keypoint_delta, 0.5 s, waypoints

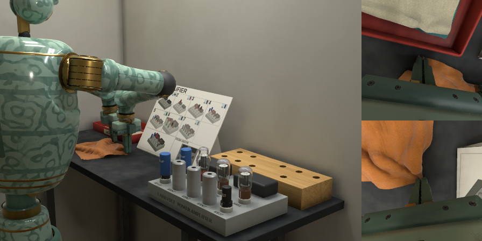R -218 602 1962, 0 100 1, 78 -1 63, 2. L -293 602 2126, 8 100 5, 63 -1 -78, 2. Base. Camera 624, 0 24 97, 100 0 0

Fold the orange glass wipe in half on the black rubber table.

R502502502498499497505499502 L500500500503500497497500504 B500500500
